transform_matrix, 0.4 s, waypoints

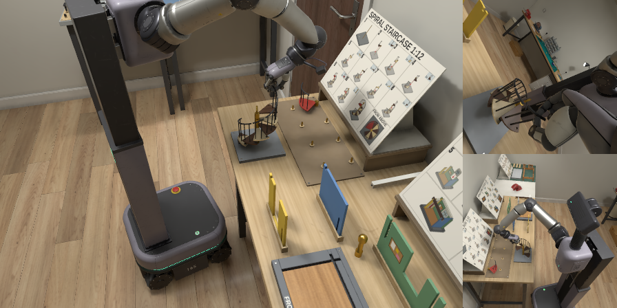R 351 -302 194, -13 18 -98, -98 9 15, 0, tips 14 31 90, 16 43 91, 5 38 53, -9 36 46. Base. Camera -174 -1185 856, 29 69 -67, 90 -43 -5
matrix: -0.111 -0.985 -0.133 0.351 -0.981 0.087 0.176 -0.302 -0.162 0.150 -0.975 0.194; gripper: 0.000; thumb: 0.014 0.031 0.090; index: 0.016 0.043 0.091; middle: 0.005 0.038 0.053; ring: -0.009 0.036 0.046
base: 0.000 0.000 0.000

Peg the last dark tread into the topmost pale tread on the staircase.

matrix: -0.110 -0.984 -0.140 0.352 -0.980 0.085 0.178 -0.302 -0.163 0.157 -0.974 0.189; thumb: 0.014 0.035 0.088; index: 0.017 0.039 0.088
